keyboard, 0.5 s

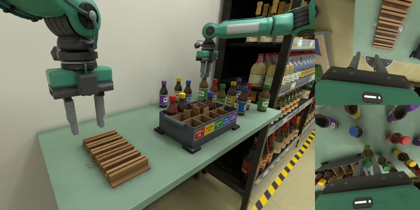R 248 160 889, 0 100 0, 83 0 56, 26. L -147 171 335, 0 100 0, 78 0 62, 44. Base. Camera 353, 1 35 94, 100 -2 0

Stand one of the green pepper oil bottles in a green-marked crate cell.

R> a42 r64 s75 x9
